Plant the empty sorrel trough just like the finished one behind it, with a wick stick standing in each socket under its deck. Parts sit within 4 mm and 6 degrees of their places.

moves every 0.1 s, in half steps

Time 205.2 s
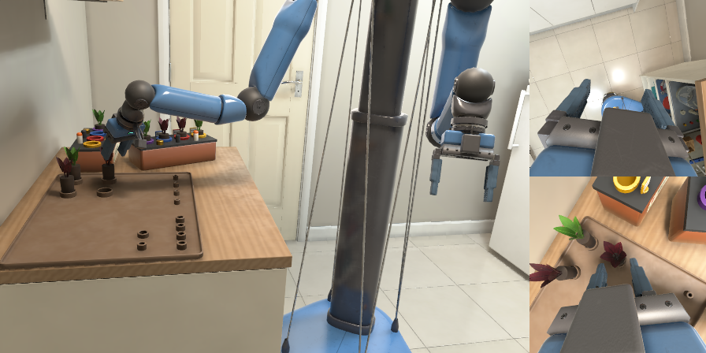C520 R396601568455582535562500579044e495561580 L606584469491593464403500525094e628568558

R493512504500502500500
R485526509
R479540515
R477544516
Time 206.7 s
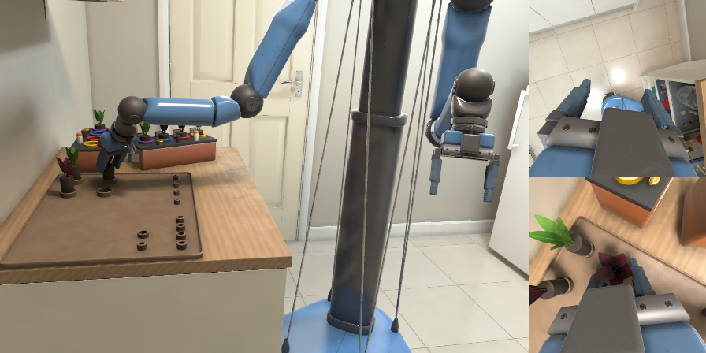C520 R391612571455582536562500578044e491559580 L606584469491593463403500525094e628568558

hold
hold
R500498500500500500497
hold
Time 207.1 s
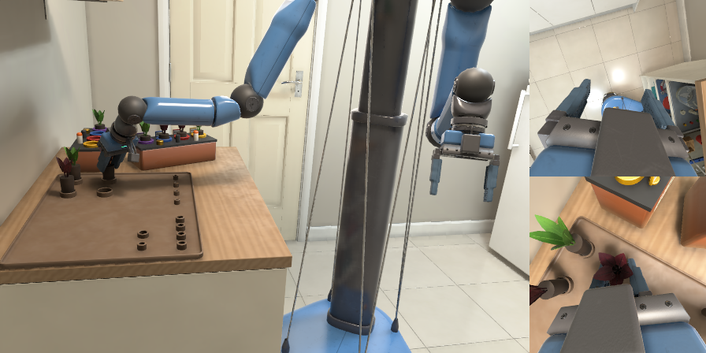C520 R391612571455582536562500578037e491559580 L606584469491593463403500525094e628568558

R500500500500500500497
hold
hold
hold
R500500500500500500497
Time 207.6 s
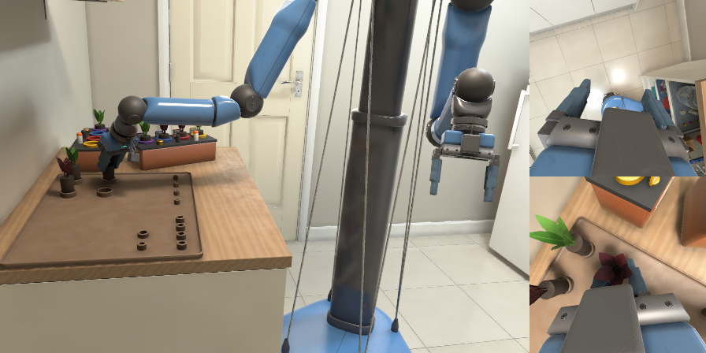C520 R391612571455582536562500578034e491559580 L606584469491593463403500525094e628568558

R500500500500500500496
R500500500500500500509
R500500500500500500497
R500500500500500500496
R500500500500500500509
R500500500500500500509
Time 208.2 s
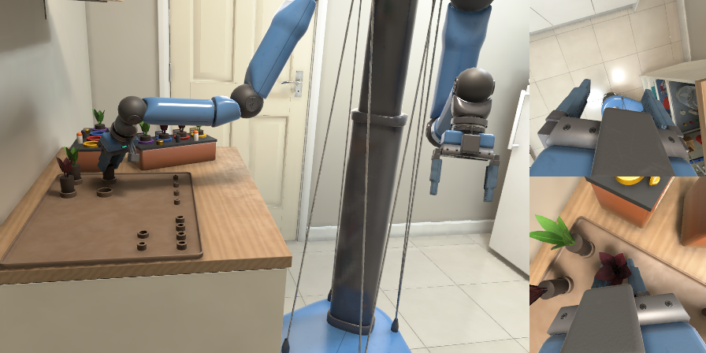C520 R391612571455582536562500578032e491559580 L606584469491593463403500525094e628568558

hold
R500500500500500500497
R500500500500500500509
hold
hold
hold
R500500500500500500497
R500500500500500500509
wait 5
R500494500
R500488500
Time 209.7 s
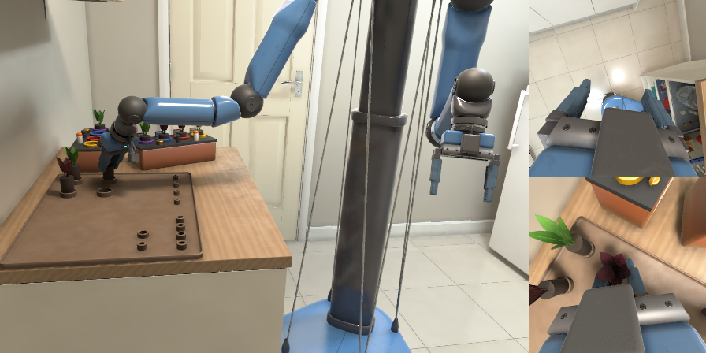C520 R391612571455582536562500578031e491559580 L606584469491593463403500525094e628568558

R500480500
R500472500
R501454502
R499436505
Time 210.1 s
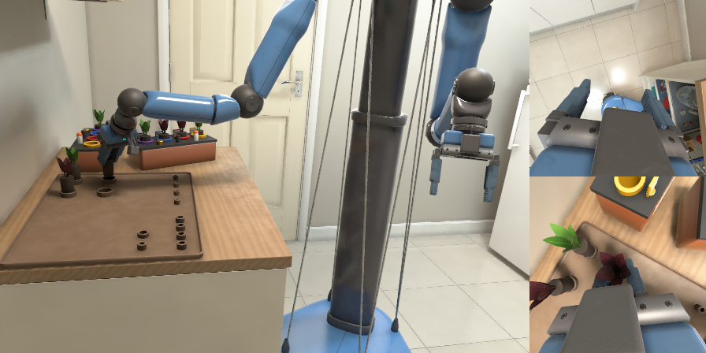C520 R391605571455582536562500578031e491559580 L606584469491593463403500525094e628568558

R489430525
R478432550
R468440572
R462450585
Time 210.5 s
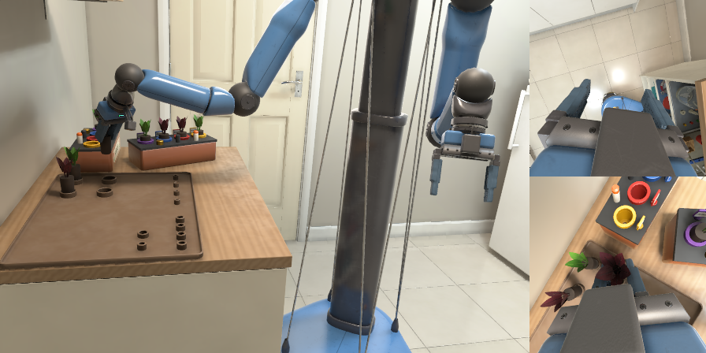C520 R386591581455582536562500578031e488558583 L606584469491593464403500525094e628568558

R459460592
R458464594500500500500
R458474594
R458480597
